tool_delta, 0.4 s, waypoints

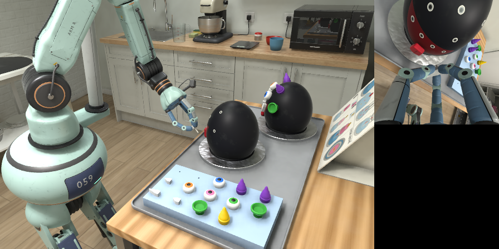R 1 457 856, 58 68 -45, -36 -28 -89, 9, tips 0 -12 145, 10 6 145, -11 7 145. Base. Camera 561, -2 47 88, 100 4 0

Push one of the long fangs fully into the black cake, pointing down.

R515440474471520502500t500518489i478488484m523484483 B500500500
